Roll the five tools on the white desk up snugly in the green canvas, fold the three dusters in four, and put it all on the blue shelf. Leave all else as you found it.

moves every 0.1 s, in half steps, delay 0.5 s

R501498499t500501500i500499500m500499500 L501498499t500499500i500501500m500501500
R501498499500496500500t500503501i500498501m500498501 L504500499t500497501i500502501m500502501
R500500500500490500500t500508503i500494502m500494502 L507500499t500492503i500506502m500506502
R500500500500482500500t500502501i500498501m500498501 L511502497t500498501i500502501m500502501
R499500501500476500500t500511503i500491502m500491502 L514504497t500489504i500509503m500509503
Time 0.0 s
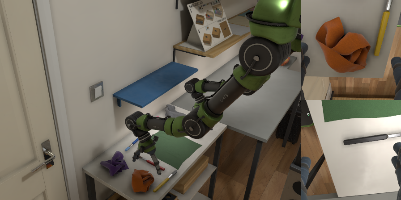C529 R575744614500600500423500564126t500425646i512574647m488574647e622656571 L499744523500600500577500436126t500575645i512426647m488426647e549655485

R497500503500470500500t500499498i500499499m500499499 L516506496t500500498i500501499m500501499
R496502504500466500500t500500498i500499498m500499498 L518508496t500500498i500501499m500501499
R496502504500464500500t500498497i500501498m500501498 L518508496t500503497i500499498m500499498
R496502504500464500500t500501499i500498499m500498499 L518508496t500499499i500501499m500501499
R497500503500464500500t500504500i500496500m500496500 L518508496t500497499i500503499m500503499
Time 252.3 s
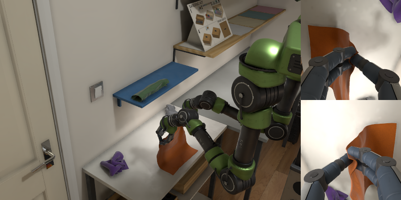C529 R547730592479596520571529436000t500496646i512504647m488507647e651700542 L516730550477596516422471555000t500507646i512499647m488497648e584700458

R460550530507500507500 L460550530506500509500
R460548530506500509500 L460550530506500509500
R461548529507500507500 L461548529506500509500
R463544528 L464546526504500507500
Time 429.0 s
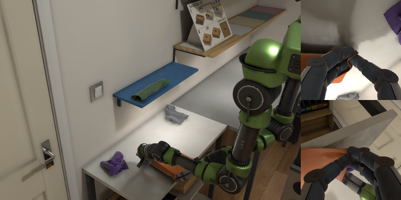C529 R537757516418557498470452418000t500495646i512503647m488503647e654700539 L495757546492587549414469541000t500505646i512497647m488495648e582700459

R547478560504508501500 L546476564494512520500
R547482560503508500500 L548480564493512518500
R547490560503508500500 L548488564491512517500
R549496559 L547496563491514517500
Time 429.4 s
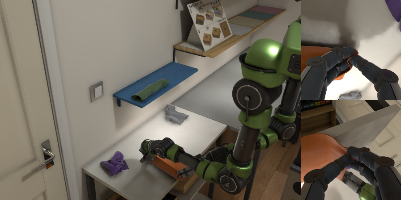C529 R541754522417556500468453418000t500495646i512503647m488503647e659700542 L499753553487587548418464544000t500505646i512497647m488495648e583700459

R549506559503506500500 L547504563490514515500
R547512557503506500500 L547512563490514515500
R546518556503508500500 L549518562488514514500
R544522554503508500500 L546520562488514514500
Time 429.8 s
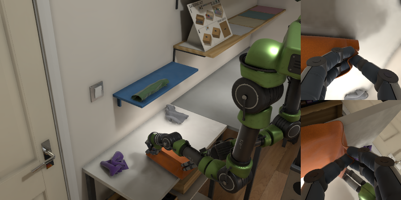C529 R548751531417555504465454418000t500495646i512503647m488503647e668699545 L506750562482587545425458551000t500505646i512497647m488495648e582700460

R540524550 L544524557488514514500
R537526547503506500500 L540526553487512513500
R533526540 L536526546489510511500
R529524533501504499500 L529522539491508508500
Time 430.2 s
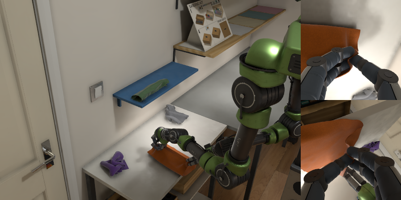C529 R555753541417555507462455419000t500495646i512503647m488503647e675698546 L513752572477588542433455559000t500505646i512497647m488495648e581699465

R519516520 L519516523
hold
R506502503500502500500
L503500500
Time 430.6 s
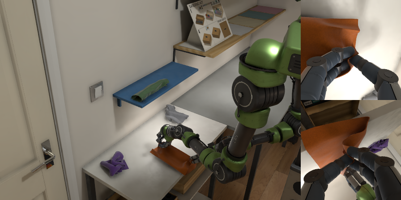C529 R560757549417555511460456420000t500495646i512503647m488503647e681696546 L519756581474589537440455566000t500505646i512497647m488495648e579698471

hold
hold
hold
hold
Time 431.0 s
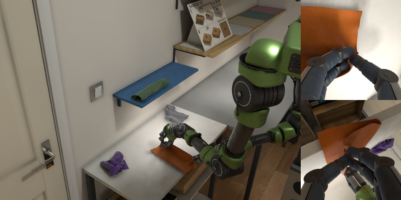C529 R563759552418556512459456420000t500495646i512503647m488503647e683696545 L522758584473589536443455569000t500505646i512497647m488495648e578698474

hold
L500498500
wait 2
R503504500 L503502503499502501500
R506508503 L506508503
R510514507 L510514507
R514518512 L511518509500502503500
R517522514 L514520512500504503500
R517522514 L514522512
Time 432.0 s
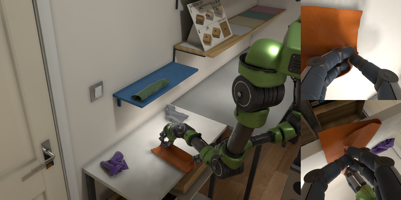C529 R563759552418556512458456420000t500495646i512503647m488503647e683696545 L522758584473589536443455569000t500505646i512497647m488495648e578698474

R514520512 L511518509499504501500
R511516509 L508514506
L506508503
L504504501
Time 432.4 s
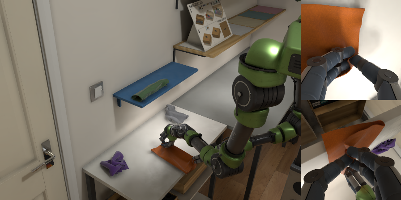C529 R564761553418556512458456420000t500495646i512503647m488503647e684696545 L523760585472589535444455570000t500505646i512497647m488495648e578698475

hold
hold
hold
R495486489 L492486486501498499500
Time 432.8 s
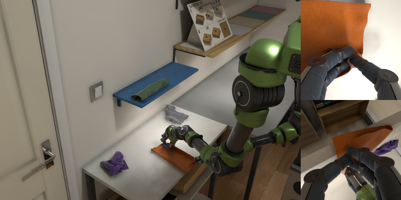C529 R566764555418556512458456420000t500495646i512503647m488503647e685695544 L525763587472589535446455571000t500505646i512497647m488495648e578697477

R485472479503500500500 L482472473503496497500
R476456467 L471458459504494496500
R470448460503498500500 L463450450506492494500
R464444451 L457444444509490492500
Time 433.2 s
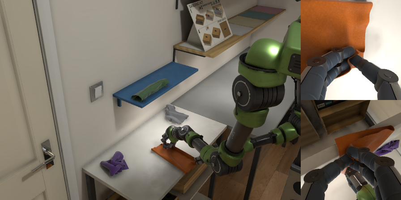C529 R566765555418556512458456420000t500495646i512503647m488503647e685695544 L525764587472589535446455571000t500505646i512497647m488495648e578697477

R460442447499496501500 L454442438511488489500
R457446441499494501500 L453444434513486485500
R454450438496492501500 L450450431514484483500
R453460434496492501500 L449460430516482482500
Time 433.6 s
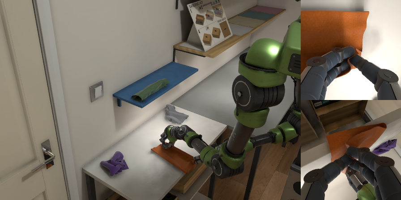C529 R563760552418556513458457420000t500495646i512503647m488503647e683696546 L521759583473589537443455569000t500505646i512497647m488495648e579698472

R450470431496492501500 L446472430514482480500
R449486430496490501500 L445488428513482479500
R446502430496490501500 L442502426513480476500
R447518431496490501500 L442516426513480476500
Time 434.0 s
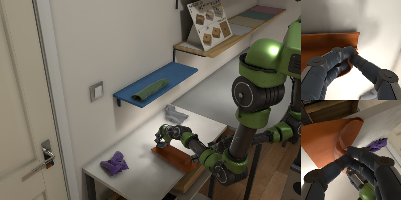C529 R557751543417555510461456419000t500495646i512503647m488503647e677697547 L514750573477589540435455562000t500505646i512497647m488495648e581699465

R449528433496490499500 L443528427510480476500
R452536436496490499500 L447536431507482479500
R454540438497492497500 L451540438505484482500
R461540446497494497500 L458540448502488484500
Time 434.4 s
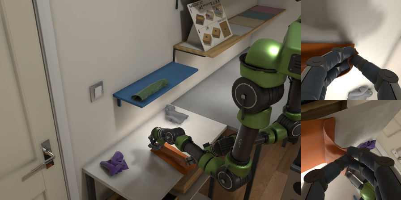C529 R548748533417555505465454418000t500495646i512503647m488503647e669699545 L506748562483588545425459552000t500505646i512497647m488495648e582700460

R468536456497496497500 L467536457502492487500
R482524470 L478524471502494493500
L488512484
hold
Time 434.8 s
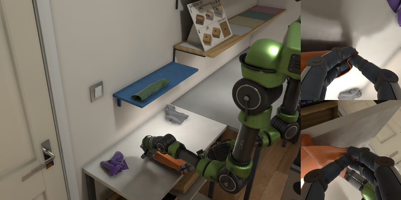C529 R540753522417556500469453418000t500495646i512503647m488503647e659700542 L497753551489587549416466542000t500505646i512497647m488495648e582700459

hold
hold
R503500500
hold
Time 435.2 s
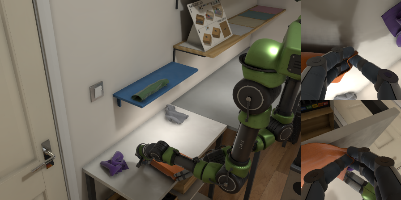C529 R536758517417556498469452418000t500495646i512503647m488503647e653700539 L493757546492587549412470538000t500505646i512497647m488495648e581700460

hold
R513494510 L508492511500502503500
R519488520501502501500 L515484521498502507500
R528482532503504503500 L524478530497504511500
R533478537504506504500 L529474539497506514500
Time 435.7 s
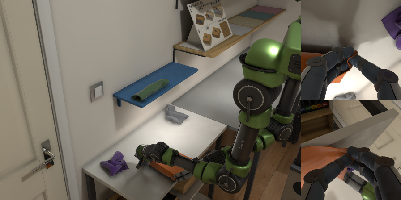C529 R536758516418557498469452418000t500495646i512503647m488503647e653700539 L493758545492587549412470538000t500505646i512497647m488495648e581700460

R536476543 L532474542497510517500
R539476546503506503500 L536474546495512518500
R540478550501506501500 L537476547494514520500
R542480552503508500500 L539480549493514518500
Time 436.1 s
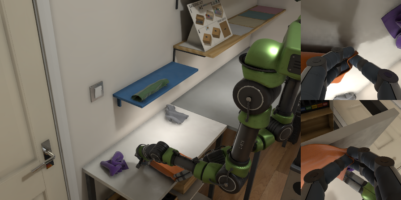C529 R537757518418556498469452418000t500495646i512503647m488503647e655700540 L494757547491587549413469539000t500505646i512497647m488495648e581700459

R542486552 L539484549493514518500
R540490550503506500500 L539490549493512515500
R542498549503506500500 L540498550493512515500
R540504547503506500500 L540504550493512513500
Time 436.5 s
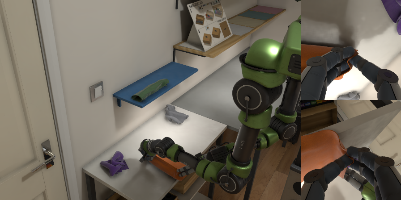C529 R542754524417555501468453418000t500495646i512503647m488503647e662700543 L498753553486587547418463544000t500505646i512497647m488495648e582700459

R540512547503506500500 L540510550491512511500
R539516549501506501500 L539514549491512511500
R537520547501506501500 L539520549490512513500
R539524546503506500500 L537524547490512513500
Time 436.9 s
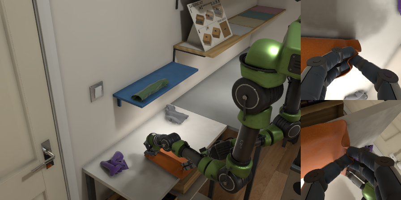C529 R547752532417555504465454418000t500495646i512503647m488503647e669699545 L504751560481587545425458551000t500505646i512497647m488495648e582700460

R536530543503506500500 L537528544488514514500
R536534540501506499500 L535534542486514514500
R531536537501506499500 L532536539487514513500
R529536533 L531536537490512510500
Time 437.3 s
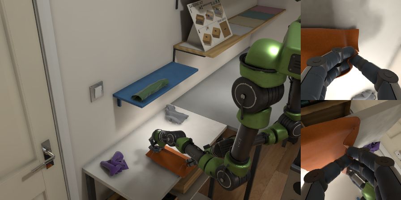C529 R553754540417555507463455419000t500495646i512503647m488503647e675698546 L510753568478588542431455558000t500505646i512497647m488495648e581699463

R525534529 L526532530
R522528523 L522526526499506504500
R515518516 L515518516
hold
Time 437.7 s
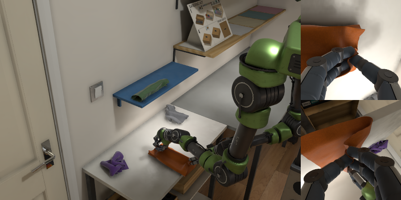C529 R559758547417555511460456420000t500495646i512503647m488503647e679697546 L515758575474589538439455565000t500505646i512497647m488495648e579699468

L506502503500502500500
L503500500
hold
hold
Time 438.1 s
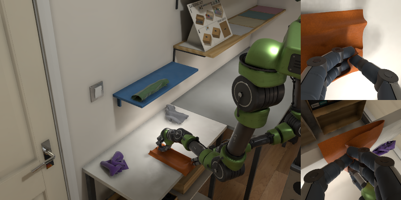C529 R562763552418556512459456420000t500495646i512503647m488503647e681696545 L519763580473589536444455569000t500505646i512497647m488495648e578698472

hold
hold
hold
R500498500
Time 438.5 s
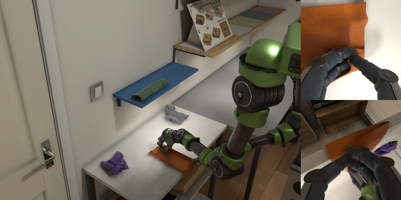C529 R563764553418556512459456420000t500495646i512503647m488503647e682696545 L520763581473589536445455570000t500505646i512497647m488495648e578698472

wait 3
R503498500 L497498503t500488494m500511495
R504496501t500509496i500493497m500493497 L496496507t500491496i500506497m500508496
R507496504t500497499i500505499m500505499 L494494511t500503499i500495499m500497498
R508496503i500503499m500503499 L494492514t500502500i500496500m500499499
R508496503t500488499i500513499m500512499 L494492514t500512500i500487500m500490499
R508496503t500482500i500519500m500518500 L493492515t500507500i500493500m500496499
